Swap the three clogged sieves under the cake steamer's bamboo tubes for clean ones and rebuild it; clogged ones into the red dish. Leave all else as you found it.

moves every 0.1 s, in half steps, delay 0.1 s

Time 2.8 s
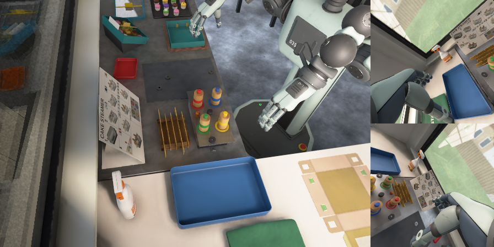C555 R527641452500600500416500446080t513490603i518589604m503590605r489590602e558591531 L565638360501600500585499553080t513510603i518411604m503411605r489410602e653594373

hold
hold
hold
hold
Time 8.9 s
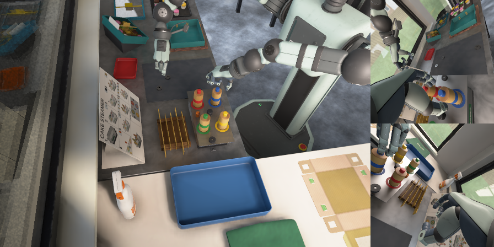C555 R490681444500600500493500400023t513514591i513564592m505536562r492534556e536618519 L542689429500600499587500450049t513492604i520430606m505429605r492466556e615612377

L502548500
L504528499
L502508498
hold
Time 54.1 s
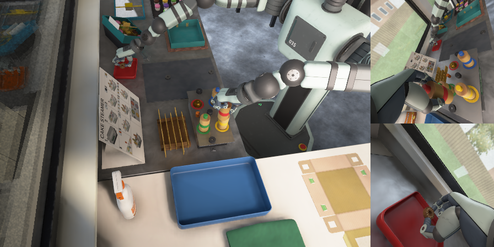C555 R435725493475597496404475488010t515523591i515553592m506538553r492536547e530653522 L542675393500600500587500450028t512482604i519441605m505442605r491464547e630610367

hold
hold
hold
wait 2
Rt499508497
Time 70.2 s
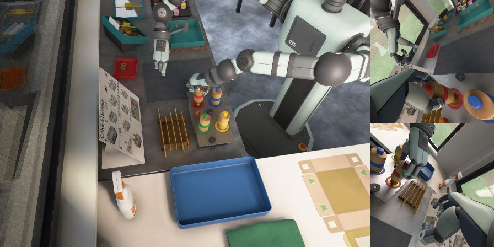C555 R489681444500600500494500400023t514514590i514564592m506537562r492533555e536618519 L523692426502600503587500450028t513482604i521441605m505442605r491464547e604620385

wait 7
R504498499 L502498498
hold
L504498499
L504498499
hold
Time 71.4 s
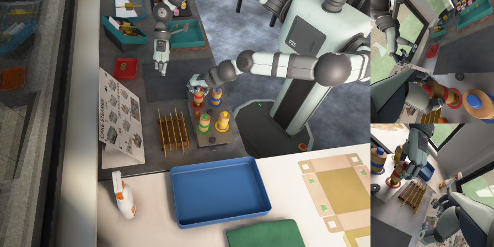C555 R490681444500600500494500400023t514514590i514564592m506537562r492533555e536618519 L523692426502600503587500450028t513482604i521441605m505442605r491464547e604620384

hold
L500500498
L500502498
L502506498
L502508498
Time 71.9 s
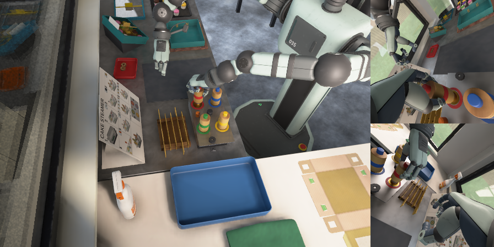C555 R489681444500600500494500400023t514514590i514564592m506537562r492533555e536618519 L522693426502600503587500450028t513482604i521441605m505442605r491464547e604620384

L502510498
L502510500
L504510501
L504510499
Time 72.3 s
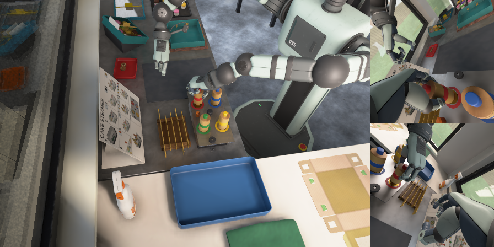C555 R489681444500600500494500400023t514514590i514564592m506537562r492533555e536618519 L522696426502600503587500450028t513482604i521441605m505442605r491464547e603621384

L502510498
L502510498
L502510500
L504508501
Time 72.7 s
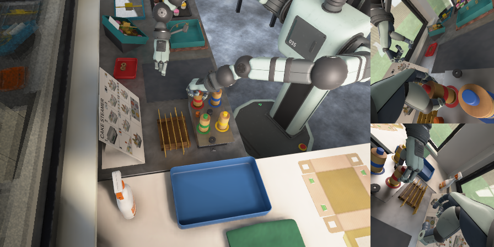C555 R489681444500600500494500400023t514514590i514564592m506537562r492533555e536618519 L522698426502600503587500450028t513482604i521441605m505442605r491464547e603622384

L504504501
hold
L502500498
hold
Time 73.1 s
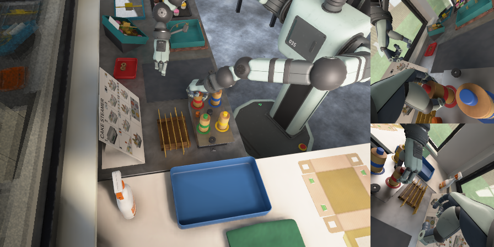C555 R489681444500600500494500400023t514514590i514564592m506537562r492533555e536618519 L522699426502600503587500450028t513482604i521441605m505442605r491464547e602623384

hold
hold
Lt501485497i498509498m500506498
Lt500499500i500501500m500501500
L502500500t500501500i500499500m500499500
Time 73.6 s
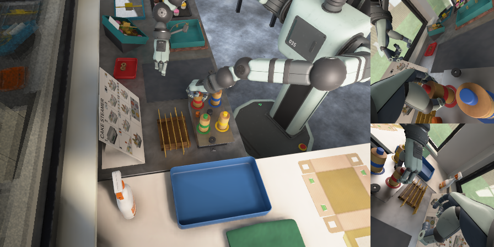C555 R489681444500600500494500400023t514514590i514564592m506537562r492533555e536618519 L522699426502600503587500450030t513483605i521441606m505442605r491464547e602623384

hold
Lt500500499i500499500m500499500
L504492499i500499500m500499500
L504472499t500504500i500495500m500495500
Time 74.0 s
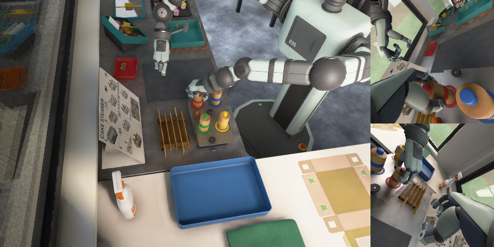C555 R489681444500600500494500400023t514514590i514564592m506537562r492533555e536618519 L522699426502600503587500450033t513485604i521439606m505440605r491464547e602623384

L502450498t500507500i499493500m500492500r500501504
L503426494t500508501i499491500m500490500
L508416481t500505500i499494500r500501504
L515440450r501501504
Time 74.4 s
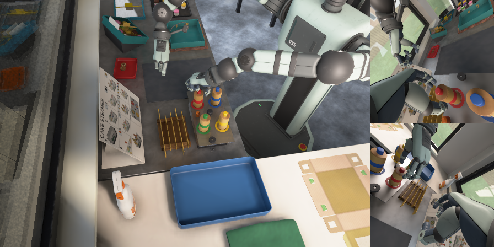C555 R489681444500600500494500400023t514514590i514564592m506537562r492533555e536618519 L523685424501600503587500450050t513492605i520430606m505430605r491465551e606615384

L521474420498500502500r501501504
L522494402r500501504e533506455
L522500404498500502500
L521514420498500502500
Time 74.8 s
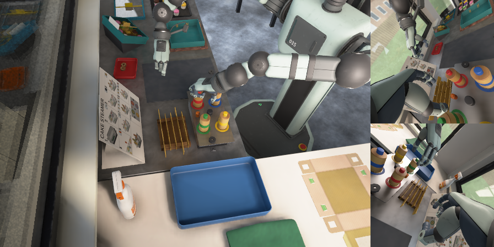C555 R489681444500600500494500400023t514514590i514564592m506537562r492533555e536618519 L526682408500600502587500450051t513493604i520429606m505429605r492466555e612614378

L514528444
L508544469
L504554489
L502554498
